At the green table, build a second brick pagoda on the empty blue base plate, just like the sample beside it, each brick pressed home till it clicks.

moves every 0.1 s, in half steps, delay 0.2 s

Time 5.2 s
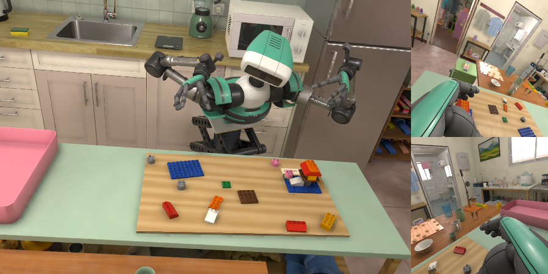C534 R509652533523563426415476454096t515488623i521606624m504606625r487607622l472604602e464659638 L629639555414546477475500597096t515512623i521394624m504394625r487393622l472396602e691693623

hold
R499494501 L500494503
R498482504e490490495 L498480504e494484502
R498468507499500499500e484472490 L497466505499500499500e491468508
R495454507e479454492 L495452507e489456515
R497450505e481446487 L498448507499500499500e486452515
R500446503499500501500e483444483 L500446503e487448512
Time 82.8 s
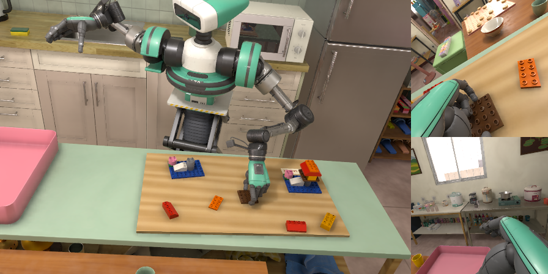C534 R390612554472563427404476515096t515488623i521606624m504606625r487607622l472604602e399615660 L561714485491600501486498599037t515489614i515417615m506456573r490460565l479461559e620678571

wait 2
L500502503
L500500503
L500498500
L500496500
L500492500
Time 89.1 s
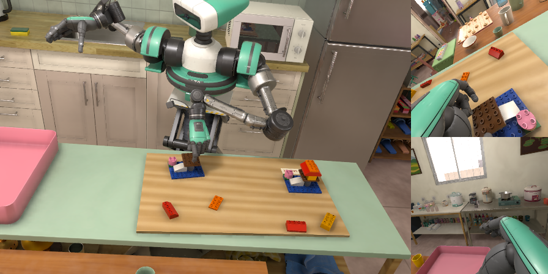C534 R390612554472563427404476515096t515488623i521606624m504606625r487607622l472604602e399615661 L509697519495600499476500597036t516489615i516420613m506457574r490460566l479461560e589669537

Lt501492498i501510499
Lt501490499i501512500
Li501510500
Lt501495500i501505500
L500500500t500495500i500503500e503492497
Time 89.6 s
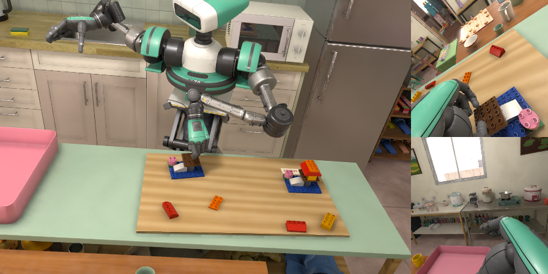C534 R390612554472563427404476515096t515488623i521606624m504606625r487607622l472604602e399615660 L509697519500600500476500597012t517473606i518436608m506457574r490460566l479461560e587662534

L500502500i500501500e503486495
L500504500t500500498i501507497m500500499r500500499l500500499e503486495
L500504500t500501500i500501500m499500500l501500500e502488496
L500504500t500498500i500501500l501500500e502486496
L500504500t501492498i501505498m500500499r500499498l500500499e502486496
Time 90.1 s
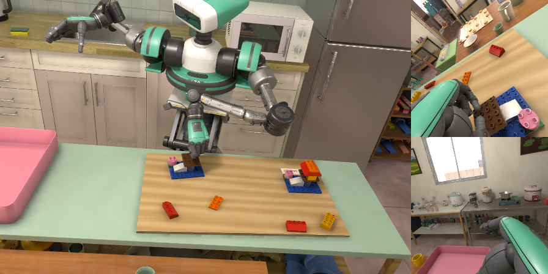C534 R390612554472563427404476515096t515488623i521606624m504606625r487607622l472604602e399615660 L509698519500600500476500597003t517468605i519443606m506457574r490460566l479461559e588660533

L501504501t500499500i500499500m500500501r500500501l500500501e502486496
L500504500t500500501r500500501l500500501e502488496
L500504500i499496502e502488496
L500504500t500500501e502486496
L500502500e502486496
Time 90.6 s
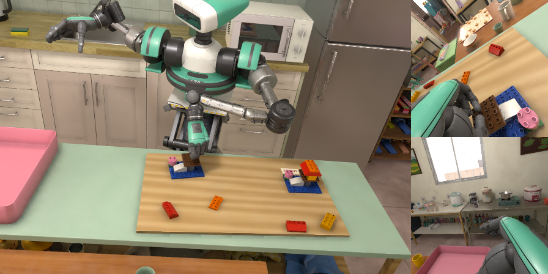C534 R390612554472563427404476515096t515488623i521606624m504606625r487607622l472604602e399615660 L509699519500600500477500597000t518465606i519442607m506457575r490460566l479461560e588657532

L500504500e500488497
L500510500e501494499
L500514500
L501516501
L501516501
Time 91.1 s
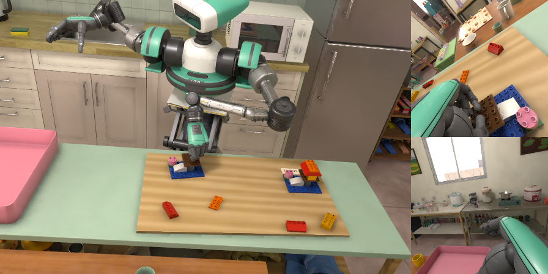C534 R390612554472563427404476515096t515488623i521606624m504606625r487607622l472604602e399615660 L509702519500600500476500597001t518465607i518442608m506457575r490460566l479461560e588654531

L501520501
L503524500
L503524500
L500526500t499503502i499496503
L500528500t499504503i499495504
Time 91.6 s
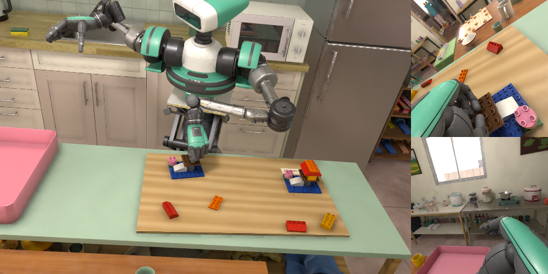C534 R391612554472563427404476515096t515488623i521606624m504606625r487607622l472604602e399615661 L509703519499600499476501597000t518464605i519442605m506457575r490460566l479461560e588655531

L501524501t498507504i498492505
L501500501t498510505i498489505
L500476500t498511505i497488506e496478493
L501474499i498490504e499474493
Lt500500499i500501499e500484497
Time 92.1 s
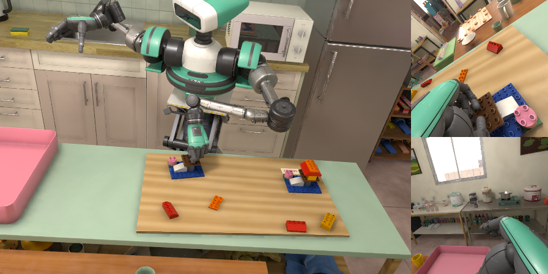C534 R390612554472563428404476515096t515488623i521606624m504606625r487607622l472604602e399615660 L509702519500600500476500597013t517473608i517433609m506457575r490460566l479461560e588654531

Lt501497498i501504498
Lt501496498i501505498
L499498499
L499494499
L500488500e499482496
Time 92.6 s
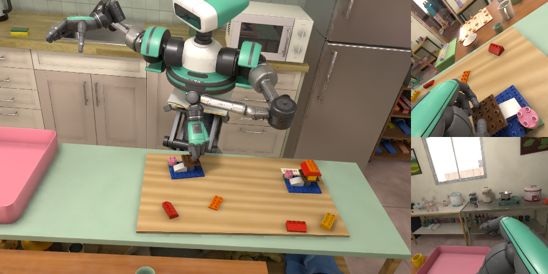C534 R390612554472563427404476515096t515488623i521606624m504606625r487607622l472604602e399615661 L509700519500600500477500597011t517472607i518434608m506457575r490460566l479461560e588652530

L500482503e500474494
L500480500e500476494
L500488500e500486497
hold
hold
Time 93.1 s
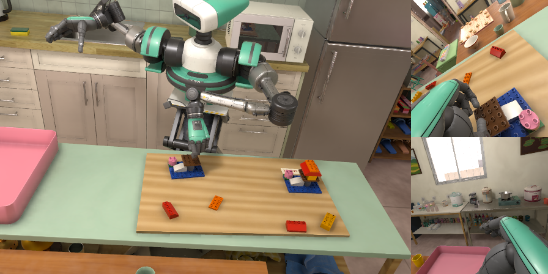C534 R390612554472563427404476515096t515488623i521606624m504606625r487607622l472604602e399615661 L509696519500600500477500597010t517471606i518435608m506457575r490460566l479461560e588647530

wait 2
Lt500502503i499496506m500500504
Lt500514514i499484515m499496521
Lt500528518i501470516m499475542
Lt500532513i505467508m499451543
Lt499526503i503479501m501443527
Lt498514498i505494500m501463508
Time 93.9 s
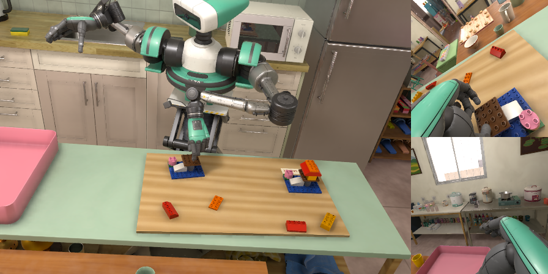C534 R390612554472563427404476515096t515488623i521606624m504606625r487607622l472604602e399615661 L509696519500600500477500597035t518484621i517417623m505452599r490460566l479461560e588647529

Lt498507498i504497499m501482500
Lm501494499
hold
Li500499500
L501498499t500492501i500508501m500504500
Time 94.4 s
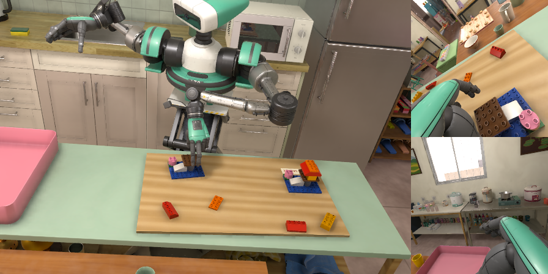C534 R390612554472563427404476515096t515488623i521606624m504606625r487607622l472604602e399615661 L509696519500600500477500597096t515511623i524395624m506395625r490460566l479461560e588647529

L507494496499498501500t500487501i500514501m500510500e508490501
L519492491499496501500t500485501i500515501m500513500e521478503
L538492483497494503500t499487500i500513500m500513500e539472511
L556494472496490504500t499487500i500513500m500512500e557480519
L576496465494486502500t500487500i500512500m500512500e572490530
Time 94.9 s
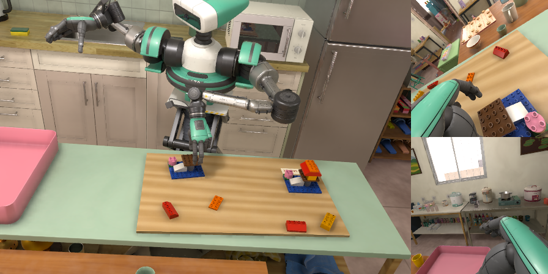C534 R390612554473563427404476515096t515488623i521606624m504606625r487607622l472604602e399615661 L513695517499600498474501597071t515496624i524412625m506408625r490460566l479461560e592643531

L588498457494484502500t500494500i500505500m500512500e581494540
L593498455491484502500t500497500i500504500m500505500e581492549
L593500455491484502500t500498500m500504500e576494553
L593502455490484501500t501492499i499505499m500503499r500500499l500500499e570496555
L593502455490482501500t500499500i500501500m500502500r500500499
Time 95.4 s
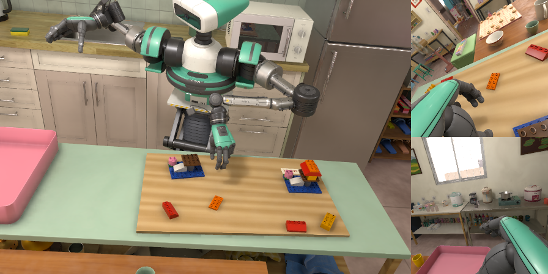C534 R390612554473563427404476515096t515488623i521606624m504606625r487607622l472604602e399615661 L534694507497600493462506592048t515485624i524423625m506421625r490460566l479461560e609641539

L592502456487482501500t500493499i500504500m500504500
L592504456486482499500t500502501i500498501m500500501r500500501
L592504456487482498500t500502500r500500501l500500501
L591504455487484498500
L591504455487484498500
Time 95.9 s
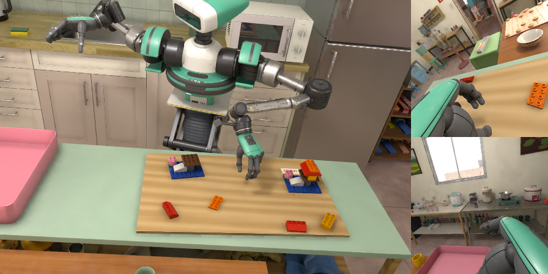C534 R390612554473563427404476515096t515488623i521606624m504606625r487607622l472604602e399615661 L559695494498598482448515584040t515480624i524425626m506425625r490460566l478461559e625640554

L591506455490482498500t500501500
L591506455493482498500
L592506453496482498500
L592506453501484499500
L592506453508484501500
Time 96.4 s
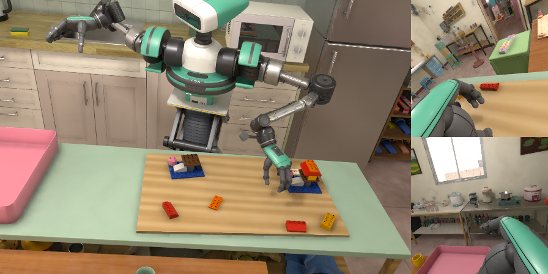C534 R390612554473563427404476515096t515488623i521606624m504606625r487607622l472604602e399615661 L587697480504596474434522572044t515483624i523424626m506424626r490460566l478461560e632640566

L591506452513482502500
L591508452515482505500
L592508450518484505500
L591510452518484505500e483494469
L579510457517486507500
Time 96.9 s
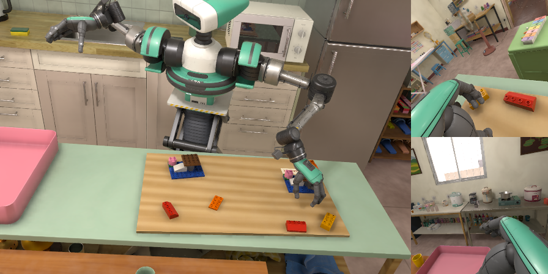C534 R390612554473563427404476515096t515488623i521606624m504606625r487607622l472604602e399615660 L612699468504599487423511563044t515483624i523424626m506424626r490460566l478461560e632640564

L565508464514488507500
L545512476511492504500
L529510485506494500500
L513506494
hold
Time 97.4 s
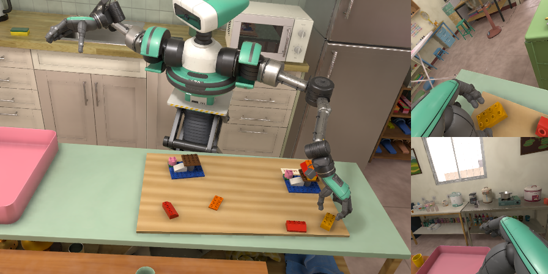C534 R390612554472563427404476515096t515488623i521606624m504606625r487607622l472604602e399615660 L627702460500600500417500556044t515483624i523424626m506424626r490460566l478461560e627640557

L500498500500500500500
hold
hold
L497512500
L496526498
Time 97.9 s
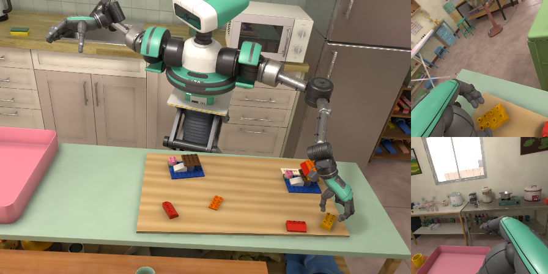C534 R390612554472563427404476515096t515488623i521606624m504606625r487607622l472604602e399615660 L628702459500600500417500555044t515483624i523424626m506424626r490460566l478461560e627640556

L499530499
L499526499t500497500i500504500m500503500
L500520500t500495500i500506500m500506500
L500512500i500506500
L500506500t500496500i500506500m500506500
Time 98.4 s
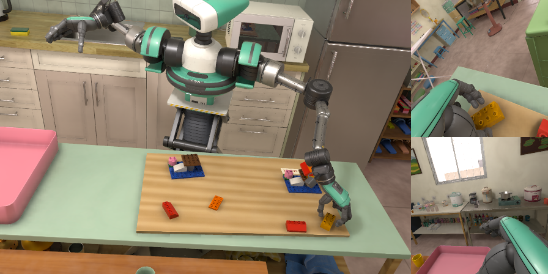C534 R390612554472563427404476515096t515488623i521606624m504606625r487607622l472604602e399615660 L627709459500600500417500555041t515481624i523426626m506425626r490460566l478461560e626641555

Lt500496500i500506500m500506500
Lt500496500i500507500m500506500
Lt500501500i500502500m500503500
Lt501489498i499506498m500505498r500500498l501500499
Lt502476493i499511496m499510495r500500497l501500497
Lt503467489i498515495m499514494r500500497
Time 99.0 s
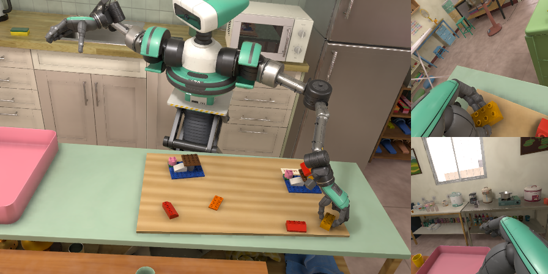C534 R390612554472563427404476515096t515488623i521606624m504606625r487607622l472604602e399615660 L627710459500600500417500555029t515478625i524434626m506434626r490460566l478461560e625642555

Lt503469489m499513494r500500497l501500497
L499498501500502500500t503469489i498516495m500514494r500500497l501499497
L494490505499504499500r500500497
L487482509496508498500r500500497l500500498
L475478514495514497500r500500497l500500498
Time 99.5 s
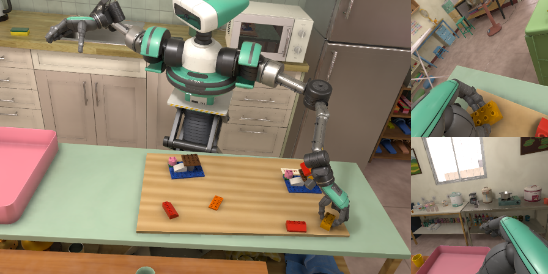C534 R390612554472563427404476515096t515488623i521606624m504606625r487607622l472604602e399615660 L627710459500600500417500556026t515475624i523435626m506434625r490460562l479461556e626642555

L462478520492522497500
L449478527488528495500r500499498l500499498
L440480532486532493500
L436482533488534492500
L437484534489534494500r500499499l500499499
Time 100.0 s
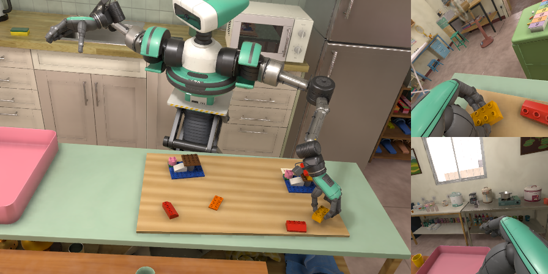C534 R390612554472563427404476515096t515488623i521606624m504606625r487607622l472604602e399615660 L617704464503600491429509570026t515475624i524435626m507434625r490460558l479460552e632640565

L437484534489536494500
L435486536489536494500
L435488536492536494500r499499499
L435488536493536493500
L434488534493536493500
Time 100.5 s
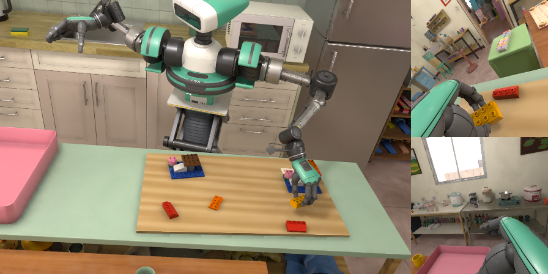C534 R390612554472563427404476515096t515488623i521606624m504606625r487607622l472604602e399615660 L602700472506598480453520586026t515475624i524435626m507434625r490459557l478459551e635639573

L434488534495536494500
L434488534499538496500
L434490534502538496500
L434490534504536496500
L433488533507536496500
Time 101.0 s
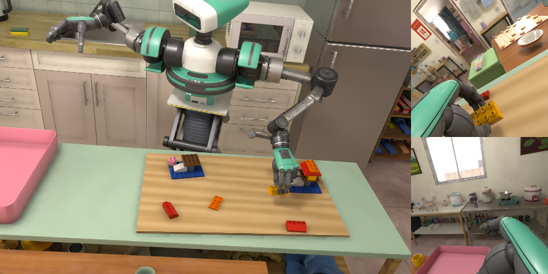C534 R390612554472563427404476515096t515488623i521606624m504606625r487607622l472604602e399615660 L584697481504596473487527595026t515475624i524435626m507434625r490458556l478459551e637638578

L434490531509536495500
L434490531507536496500
L434490531509538498500
L436492533510538496500
L434490531509536498500
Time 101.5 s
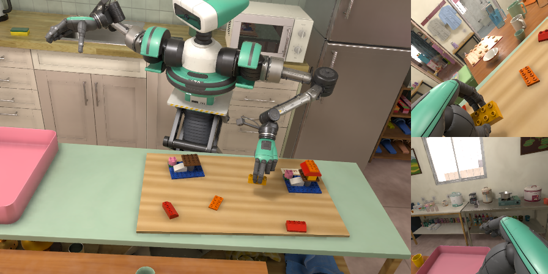C534 R390612554472563427404476515096t515488623i521606624m504606625r487607622l472604602e399615660 L566694490500598478521522595026t515475624i524435626m507434625r490458556l478459551e637637577

L434492531509536498500
L434492531509536498500
L434494531507536496500t504469489r500499499e485498462
L434494531507536496500
L434492531507536496500
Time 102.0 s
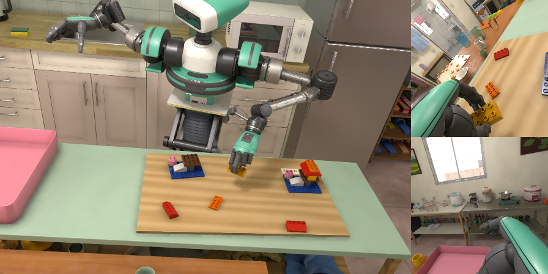C534 R390612554472563427404476515096t515488623i521606624m504606625r487607622l472604602e399615660 L548692499497599487553513584026t515475624i524435626m507434625r490458556l478459551e635639571

L434496534509538498500
L434496534506538498500
L433498533506536498500
L433500533506536498500
L433502533506536498500
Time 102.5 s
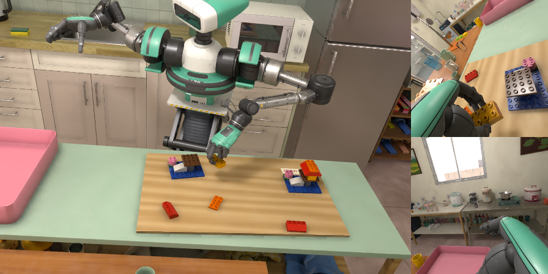C534 R390612554472563427404476515096t515488623i521606624m504606625r487607622l472604602e399615660 L528691509498600494581505558026t516475624i524435626m507435625r490457556l478459551e627639556

L434502531504536499500
L444506528504532499500e459498459
L456510523504524499500
L471510515501516499500
L485512508501508499500
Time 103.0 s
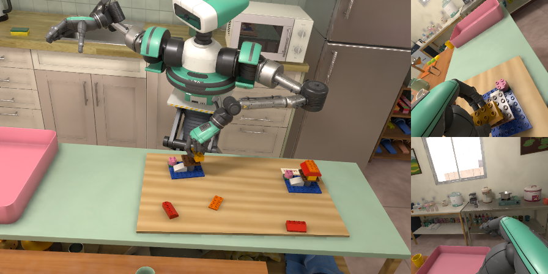C534 R390612554472563427404476515096t515488623i521606624m504606625r487607622l472604602e399615660 L512692517500600499595501532026t516475624i524435626m507435625r490457556l478459551e618639546

L494508502
hold
hold
hold
L500504500500502500500
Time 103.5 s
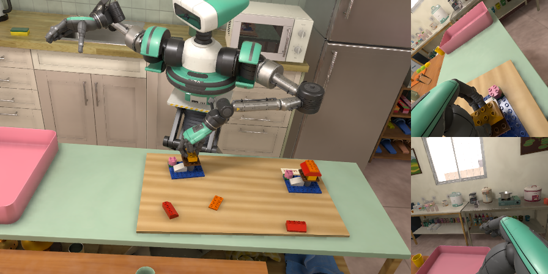C534 R390612554472563427404476515096t515488623i521606624m504606625r487607622l472604602e399615661 L508694519500600501597499525026t516475624i524435626m507435625r490457556l478459551e614640543

L500510497500504500500
L500510497
L500506500
L500506503
L500506503
L500504500
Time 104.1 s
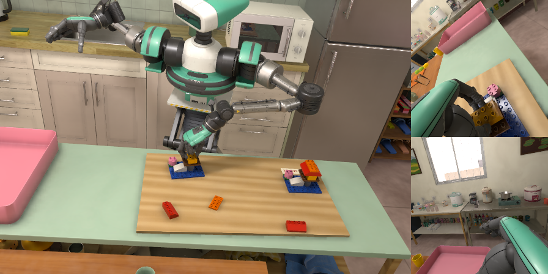C534 R390612554472563427404476515096t515488623i521606624m504606625r487607622l472604602e399615661 L508696519500600501597499523026t516475624i524435626m507435625r490457556l478459551e614641543

L500504500
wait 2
L500510500t505464485i497519493m498516493
L500516500t505463485m498517493
L500522500
L500528500
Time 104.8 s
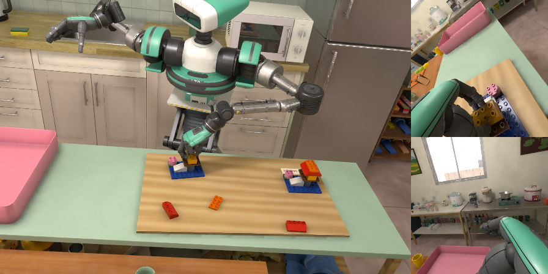C534 R390612554472563427404476515096t515488623i521606624m504606625r487607622l472604602e399615661 L508697519500600501597500523025t516475624i524435625m507435625r490457556l478459551e614641543

L501532499t504463485m500517492
L501532499
hold
hold
L503518500
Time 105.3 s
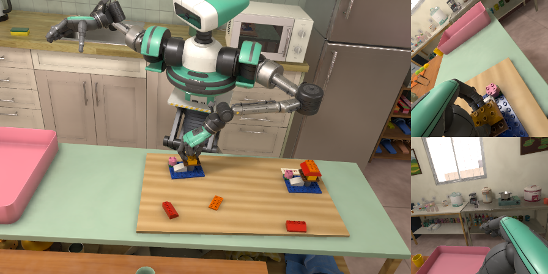C534 R391612554472563427404476515096t515488623i521606624m504606625r487607622l472604602e399615661 L508698519500600500597500523025t515476624i523436625m507436624r490457556l478459551e613642543

L503506500t503471490i498514495m499513495
L503500500t501490498i499505499m500505499
L503500500t500501500i500499500m500500499
Lt500501500i500499500m500499500
L500500500t500502500i500499500m500499500
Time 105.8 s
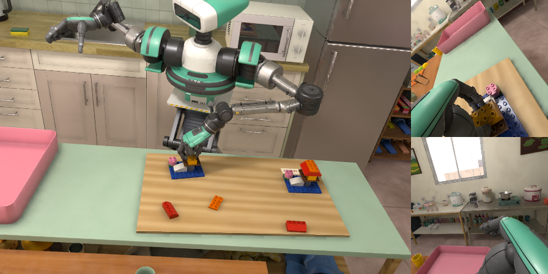C534 R390612554472563428404476515096t515488623i521606624m504606625r487607622l472604602e399615661 L508698519500600501597499523027t515477624i523435625m507435625r490457556l478459551e613642543

L500500500t500502500i500498500m500498500
Lt500505500i500494500m500494500r500501501l500501501
Lt500506500i500491500m500491500r500501502l501502503
Lt500503500r500502506l501502505
Lr500501504l500501503
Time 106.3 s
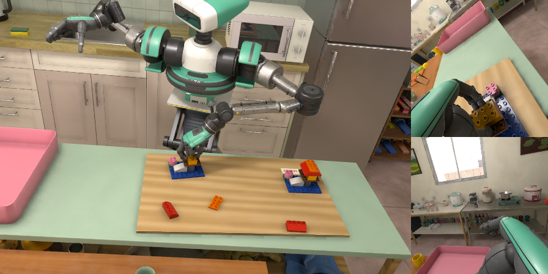C534 R390612554472563427404476515096t515488623i521606624m504606625r487607622l472604602e399615661 L508698519500600501597499523037t515481624i524430625m507430625r490458556l478459552e614642543

L500494500l500500502
L499484499500498500500t500499500r500500502l500500502
L499474493499494501500m499500500
L497468484497486503500r500500502
L494466476494476505500t500505500i500494500m500494500r500500502l501500502
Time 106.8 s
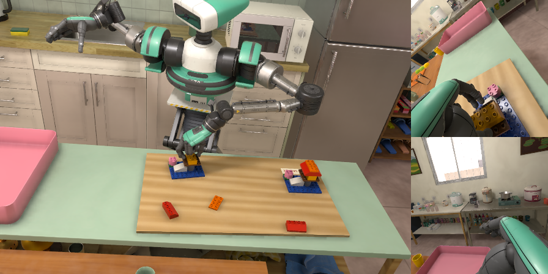C534 R390612554472563427404476515096t515488623i521606624m504606625r487607622l472604602e399615661 L508696519500600501597500524044t515483624i524424625m507424625r490459562l478461556e614641543

L492472470493470507500t500511500i500489500m500489500r500500502
L491480465491466508500t500515500i500485500m500485500r500500502e500492497
L489488464490464509500r500500502l500500501e499496496
L491494465488466511500i500495500m500495500
L492498467488466513500
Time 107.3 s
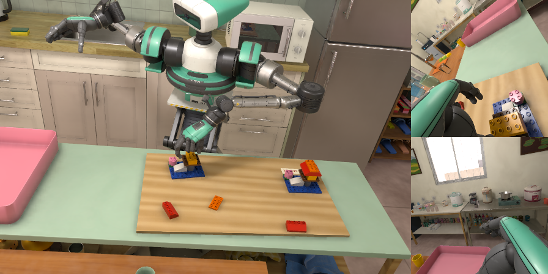C534 R390612554472563427404476515096t515488623i521606624m504606625r487607622l472604602e399615660 L506688510494600492586509551072t515497624i524409625m506409625r490459565l479461559e613639542

L494500466489466515500
L492502464489466515500
L492504464491466514500
L491506465492464515500
L489508464493464514500
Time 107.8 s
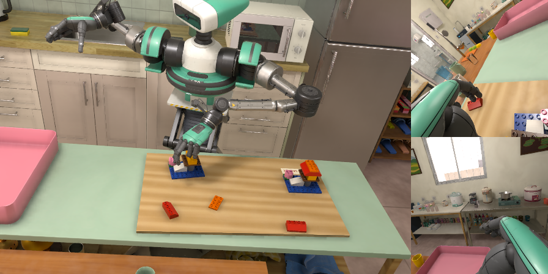C534 R390612554472563427404476515096t515488623i521606624m504606625r487607622l472604602e399615660 L503688501487597481566523571075t515499624i524408626m506408625r490459566l478461559e612642541

L490508461498464513500e467516481
L490508458501464510500
L488510460504464510500
L490512461505464509500
L488512460508464506500
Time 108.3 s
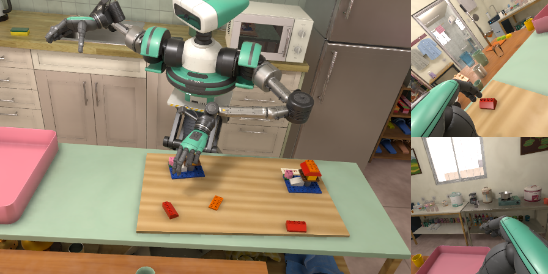C534 R390612554472563427404476515096t515488623i521606624m504606625r487607622l472604602e399615660 L500690490483595473536531588075t515499624i524408626m506408625r490459566l478461559e604648537

L488512460510464505500
L488512460511464504500
L488512460513464502500e444502482
L490514461514464501500
L490514461516466500500
